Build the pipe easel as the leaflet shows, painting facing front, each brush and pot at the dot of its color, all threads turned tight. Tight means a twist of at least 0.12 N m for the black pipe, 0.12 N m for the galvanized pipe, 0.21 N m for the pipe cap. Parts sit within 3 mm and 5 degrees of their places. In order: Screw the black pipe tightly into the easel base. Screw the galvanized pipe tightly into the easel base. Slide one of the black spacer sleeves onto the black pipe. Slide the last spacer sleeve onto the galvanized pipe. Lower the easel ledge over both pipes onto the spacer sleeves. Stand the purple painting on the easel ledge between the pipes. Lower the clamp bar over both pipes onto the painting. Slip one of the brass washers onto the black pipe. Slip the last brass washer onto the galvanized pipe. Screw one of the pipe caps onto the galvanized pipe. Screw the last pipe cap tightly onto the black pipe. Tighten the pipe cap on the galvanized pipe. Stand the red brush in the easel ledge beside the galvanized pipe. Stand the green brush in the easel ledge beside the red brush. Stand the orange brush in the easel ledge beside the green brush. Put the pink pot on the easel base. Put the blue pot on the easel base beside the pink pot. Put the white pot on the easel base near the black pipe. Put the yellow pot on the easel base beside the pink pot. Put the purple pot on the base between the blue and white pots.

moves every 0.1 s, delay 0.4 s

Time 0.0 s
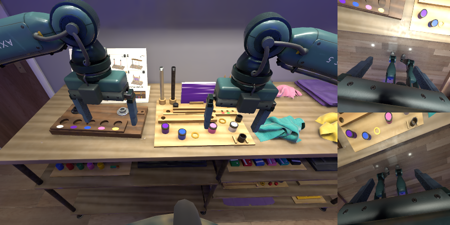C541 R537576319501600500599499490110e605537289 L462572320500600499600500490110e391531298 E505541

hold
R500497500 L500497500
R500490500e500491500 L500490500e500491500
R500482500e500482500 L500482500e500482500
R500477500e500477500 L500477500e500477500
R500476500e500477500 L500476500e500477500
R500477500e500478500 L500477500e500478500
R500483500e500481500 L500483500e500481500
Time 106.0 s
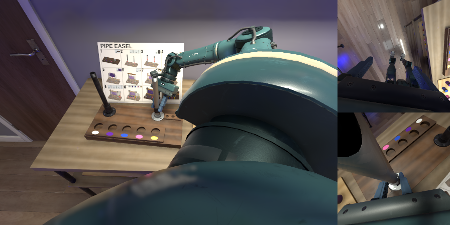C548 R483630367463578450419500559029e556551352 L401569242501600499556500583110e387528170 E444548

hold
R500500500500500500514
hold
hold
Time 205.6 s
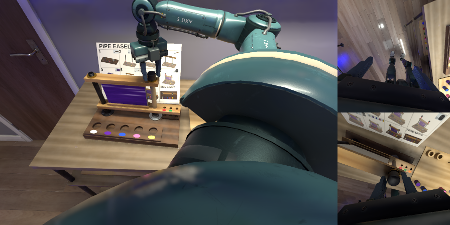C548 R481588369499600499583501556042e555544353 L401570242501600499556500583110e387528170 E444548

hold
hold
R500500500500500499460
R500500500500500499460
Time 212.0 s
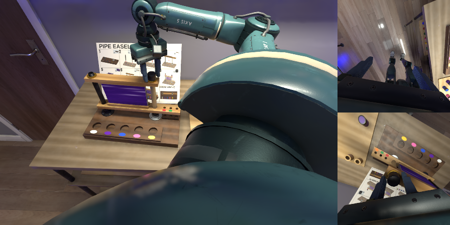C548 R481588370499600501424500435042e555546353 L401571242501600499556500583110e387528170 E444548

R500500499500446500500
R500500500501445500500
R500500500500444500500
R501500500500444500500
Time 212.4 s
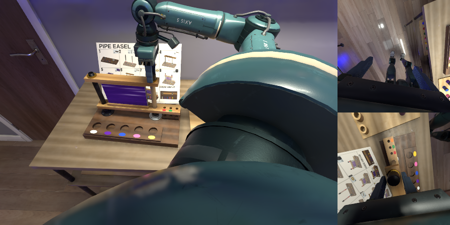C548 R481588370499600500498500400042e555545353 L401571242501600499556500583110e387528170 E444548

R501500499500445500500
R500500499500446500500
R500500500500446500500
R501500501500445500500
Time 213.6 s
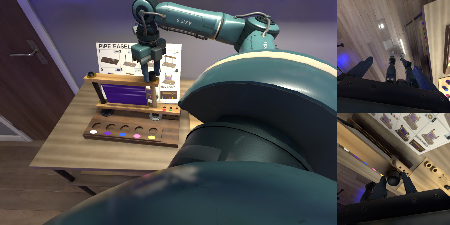C548 R481588369500600499561501579042e555545353 L401570242501600499556500583110e387528170 E444548

hold
hold
R500500500500500500460
R500500500500500500460
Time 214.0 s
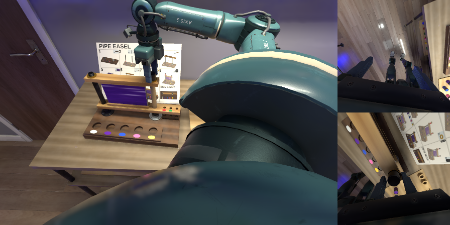C548 R481588369500600499536501593042e555545353 L401570242501600499556500583110e387528170 E444548

R500500500500500500463
R500500500
hold
hold
hold
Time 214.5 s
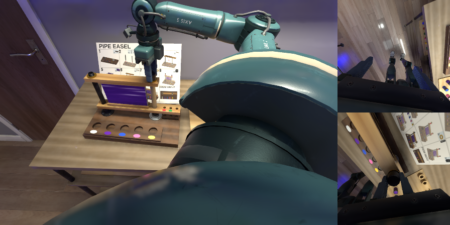C548 R481588369500600500536500593031e555545353 L401570242501600499556500583110e387528170 E444548

hold
R500500500500524500500
R500500500499547500500
R500500499499555500500
R499500499499555500500
R499500500499555500500
R499500500499554500500
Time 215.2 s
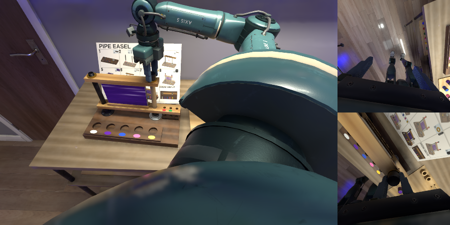C548 R481588370500600499558501582031e555545353 L401570242501600499556500583110e387528170 E444548

R500500500500555500500
R500500500500555500500
R500500500500555500500
R500500500500555500500
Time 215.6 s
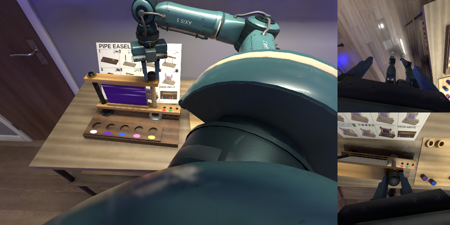C548 R481588369499600499599501513031e555545353 L401570242501600499556500583110e387528170 E444548

R500500500499556500500
R500500500499555500500
R500500500500554500500
R500500500499555500500e500497501
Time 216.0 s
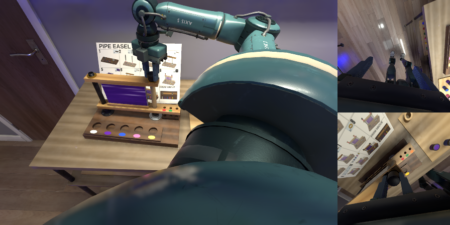C548 R481589369499600500576501435031e555545353 L401570242501600499556500583110e387528170 E444548

R500500500499555500500
R500500500499555500500
R500500500499556500500
R500500500499555500500
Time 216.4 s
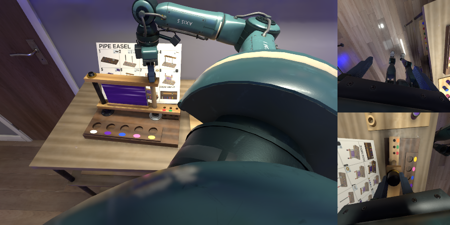C548 R481589370499600501502501400031e555546353 L401570242501600499556500583110e387528170 E444548

R500500500499555500500
R500500500499555500500
R500500500499555500500
R500500499499555500500
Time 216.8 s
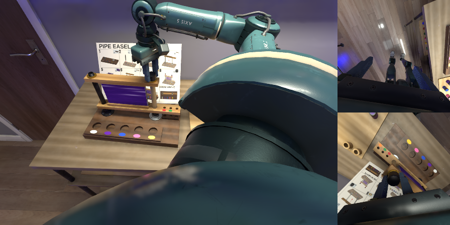C548 R481589370499600501427500432031e555545353 L401571242501600499556500583110e387528170 E444548

R500500499500555500500
R500500499500555500500
R500500500499555500500
R500500500499555500500e502496501
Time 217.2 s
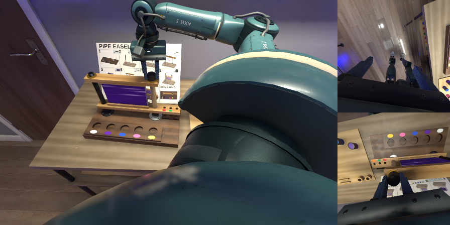C548 R481589370500600501400500509031e554546353 L401571242501600499556500583110e387528170 E444548

R500500499500554500500
R500500499500551500500
R500500499499531500500
R500500500499511500500
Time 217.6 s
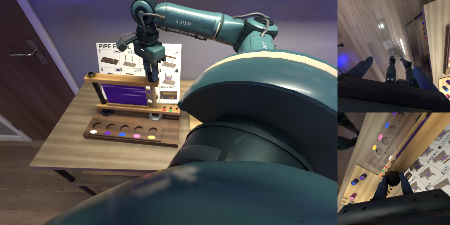C548 R481589370500600500440500580031e554546353 L401571242501600499556500583110e387528170 E444548

hold
hold
R500500500500500500514
hold
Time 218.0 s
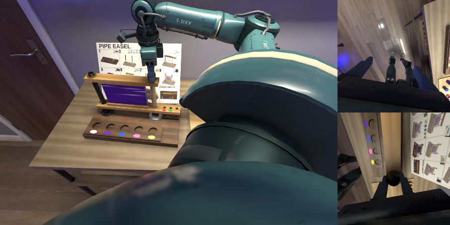C548 R481589370500600500494500600031e555545353 L401570242501600499556500583110e387528170 E444548

hold
hold
hold
hold
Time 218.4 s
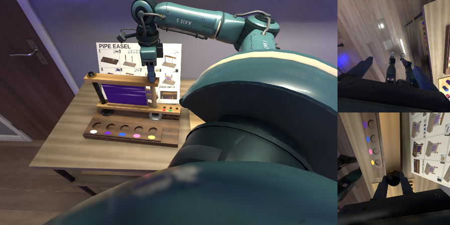C548 R481589370500600500495500600036e555545353 L401570242501600499556500583110e387528170 E444548

R500490500
R502481500
R512479501500501500500
R525483503500502500500
R541497504500502500500
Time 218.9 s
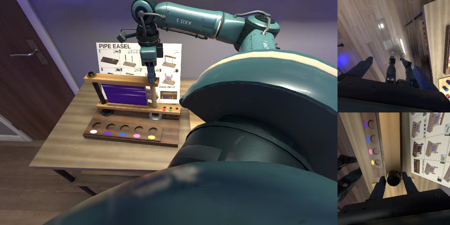C548 R482588370500600500495500600045e555545353 L401570242501600499556500583110e387528170 E444548

R551513505500503500500
R555521505500504500500
R555523506500505500500
R554523506500505500500
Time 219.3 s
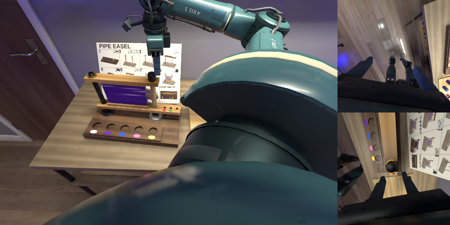C548 R489580371500600500497500600045e559543351 L401570242501600499556500583110e387528170 E444548

R554523505500505500500e531487466
R554524505500505500500e525491469
R553524506500505500500
R552524506500505500500
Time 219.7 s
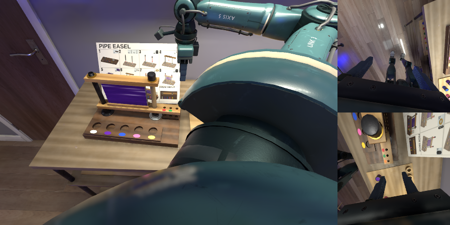C548 R513590373500600500504500600045e578536338 L401570242501600499556500583110e387528170 E444548

R553525505500505500500
R554526505500505500500
R553526506500506500500e508500485
R552525506500505499500e506503489
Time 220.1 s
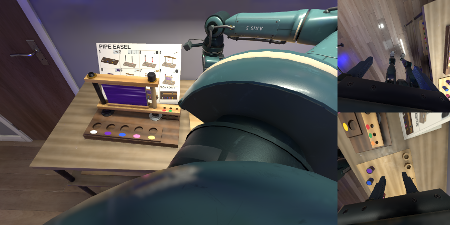C548 R537601376500600500511500599045e589532324 L401571242501600499556500583110e387528170 E444548

R551525505501505499500e505506492
R552527505501505500500
R551528505500504500500
R547527505500504500500
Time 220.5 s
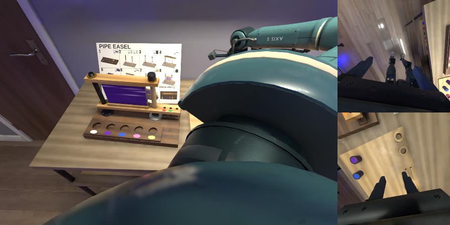C548 R561612378499600499519501598045e594529316 L401571242501600499556500583110e387528170 E444548

R543526505500503499500
R535523504501502499500e499515505
R526519503501502500500e499515505
R516515502e499512503
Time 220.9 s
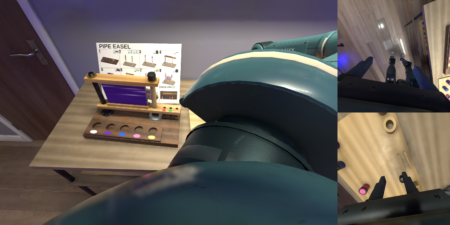C548 R583625380499600499525501597045e595533314 L401570242501600499556500583110e387528170 E444548

R508511501
R503506500
R501501500
hold
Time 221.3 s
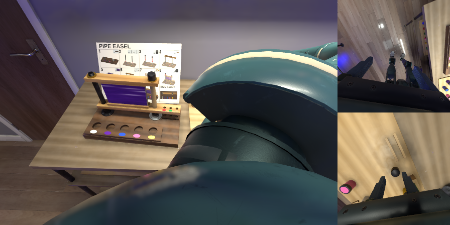C548 R597634382500600500529500596045e595539317 L401570242501600499556500583110e387528170 E444548

hold
hold
hold
hold
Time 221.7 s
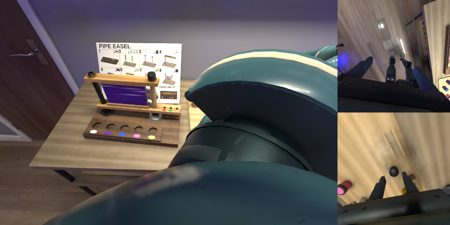C548 R599636382500600500529500596045e594541317 L401570242501600499556500583110e387528170 E444548

R500509500
R501518500499500499500
R500523500
R500523500
R500518500
R500511500
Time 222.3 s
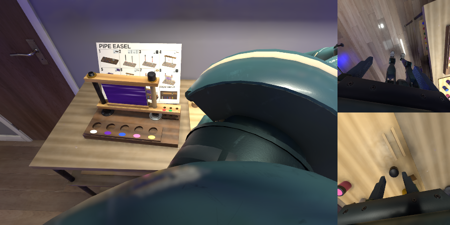C548 R599638382500600500529500596045e594541318 L401570242501600499556500583110e387528170 E444548

R501505500
hold
R500500500
hold
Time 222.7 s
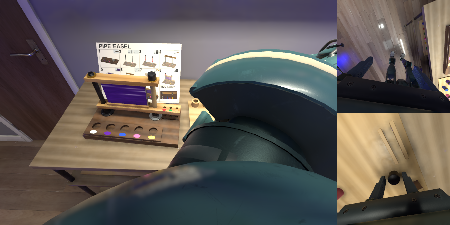C548 R599647382501600500528500596045e592546322 L401570242501600499556500583110e387528170 E444548

R500500500500500500460
R500500500500500500460
R500500500500500500460
hold
hold
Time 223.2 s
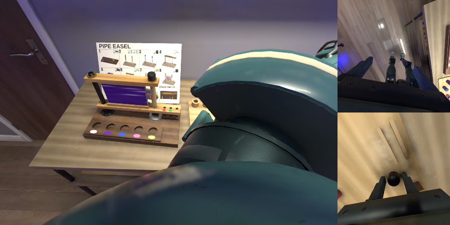C548 R599648382501600500528500596045e591547323 L401570242501600499556500583110e387528170 E444548

hold
R499490500500499500500
R495479501500494500500
R479472505500482500500e505487494
R461471509500470500500e501488498
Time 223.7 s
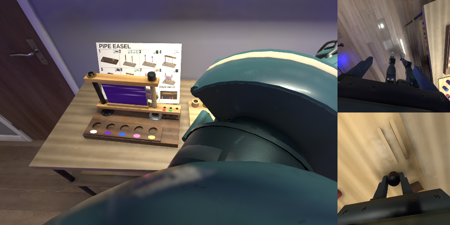C548 R599648382501600500528500596031e591547323 L401570242501600499556500583110e387528170 E444548

R452473511499463500500e497488503
R448476512499458500500e495493507
R448478513500456500500e493498511
R450480512500455501500e491501514
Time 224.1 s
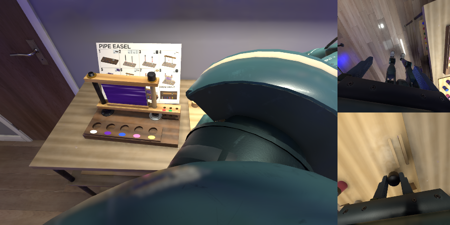C548 R592639384501600500510500600031e593543321 L401570242500600499556500583110e387528170 E444548

R453483511500455501500e490500514
R454483511500455501500e489502515
R455484511500455500500e487504517
R455484510500455500500e485504518
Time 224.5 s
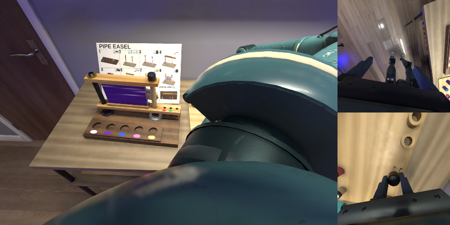C548 R570628389501600500448501585031e591539323 L401571242500600499556500583110e387528170 E444548

R457485509500455500500e485504517
R458485508500454501500
R458485506500454501500
R459485504500454500500
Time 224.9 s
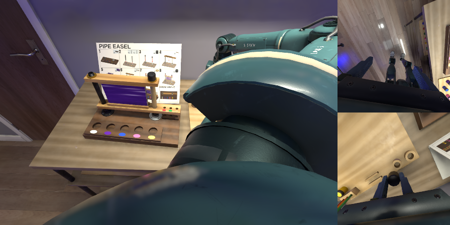C548 R550621394501600500405501532031e586540330 L401570242500600499556500583110e387528170 E444548

R460486504500455500500
R459485503499454501500
R459485502500454501500
R459485501500454500500
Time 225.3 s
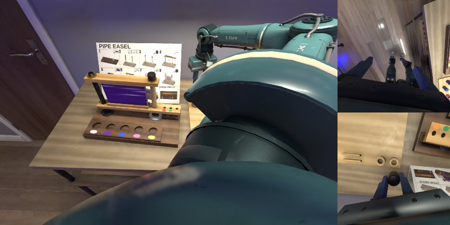C548 R531614397500600501407500464031e578541338 L401570242501600499556500583110e387528170 E444548

R460485500500455500500
R460485499500455500500
R460485497500454500500
R459485496500454501500
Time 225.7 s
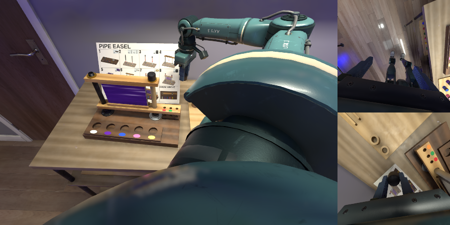C548 R513607398500600500453500412031e569542345 L401570242500600499556500583110e387528170 E444548

R459484494500454501500e471496511 Le500500499
R459484493500454500500e469494511
R458483493500454500500e467495509
R458484491500455500500e467496508
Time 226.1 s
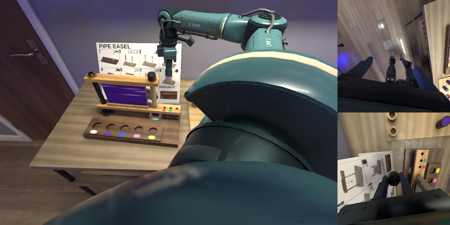C548 R495601397500600500520500402031e558543352 L401570242500600499556500583110e387528170 E444548

R458484489500455501500e465495507
R456483488500454501500
R455483487500454500500
R453482486500455500500
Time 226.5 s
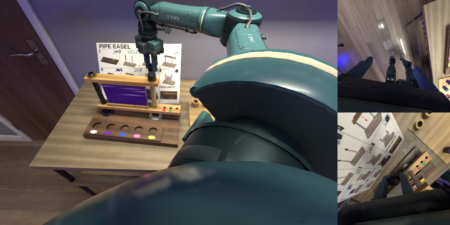C548 R477593394500600500579499438031e545542356 L401571242500600499556500583110e387528170 E444548

R451483484500455500500
R449482483500455501500
R450484484500459501500
R453487485500464500500
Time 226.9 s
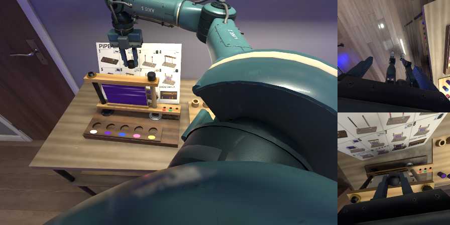C548 R457586388501600499600499503031e528539359 L401570242500600499556500583110e387528170 E444548

R459491488501471500500
R467495490501479501500
R479501493500488501500
R488505496500494500500
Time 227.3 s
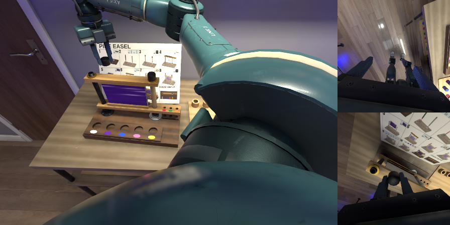C548 R435578381501600499578500563031e508536356 L401570242500600499556500583110e387528170 E444548

R495505499
hold
hold
hold
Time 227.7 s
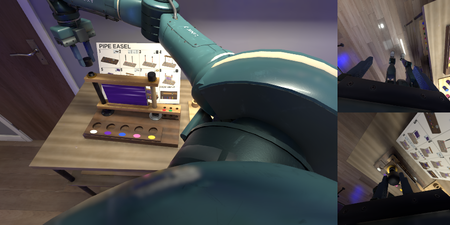C548 R422577377501600500558500582031e493534351 L401570242500600499556500583110e387528170 E444548

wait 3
R500501500
R500503500
R500505500
R500506500
R500506499
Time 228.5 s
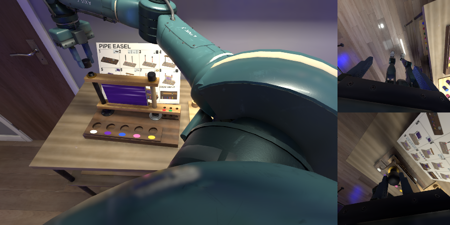C548 R422578377501600500557499582031e491535350 L401570242501600499556500583110e387528170 E444548

R500505499
R500505500
R500505500
R500505500
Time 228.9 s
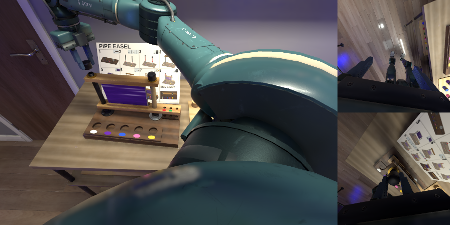C548 R422580377501600500557499582031e491536350 L401570242501600499556500583110e387528170 E444548

R500505499
R501506499
R501506500
R500505500
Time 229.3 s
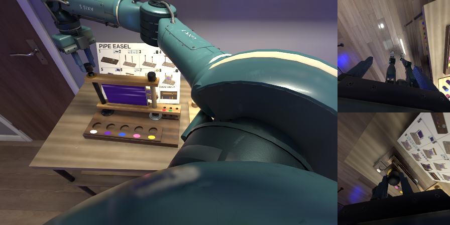C548 R422583376501600500557499582031e492537351 L401570242501600499556500583110e387528170 E444548

R499505500
R499504500
hold
hold
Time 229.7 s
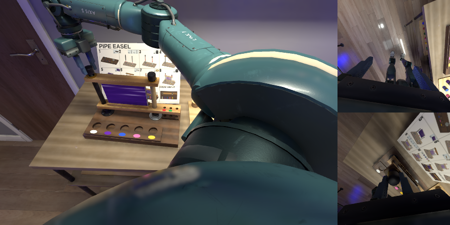C548 R422585376501600500557499582031e492538351 L401570242501600499556500583110e387528170 E444548

R500501500499523500500
R501501500499545500500
R501500500500553500500
R501500500500554500500
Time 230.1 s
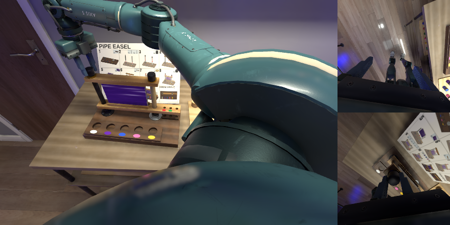C548 R422586376501600500557499582031e492539351 L401570242500600499556500583110e387528170 E444548

R501500500499554500500
R501500500499554500500e503497501
R501500500500553500500
R501500500500554500500
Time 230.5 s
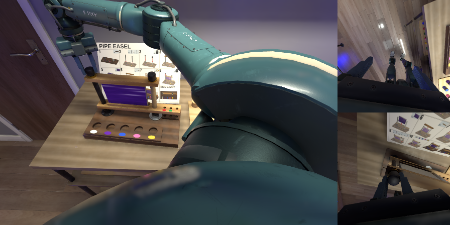C548 R422586376500600500595500532031e493539351 L401570242501600499556500583110e387528170 E444548

R501500500499554500500
R501500500500555500500
R501500500500554500500
R501500500499553500500
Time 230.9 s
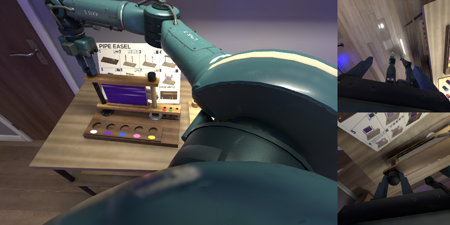C548 R422586376499600500588501452031e494538352 L401571242501600499556500583110e387528170 E444548

R501500499499554500500
R501500499500554500500
R501500499499553500500
R501500499499554500500
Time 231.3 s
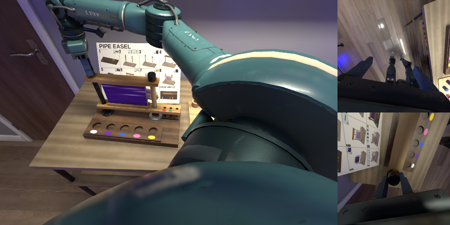C548 R422586376498600500524501403031e495538352 L401571242501600499556500583110e387528170 E444548

R501500499499554500500
R501500499499554500500
R501501499499554500500
R500501499499554500500
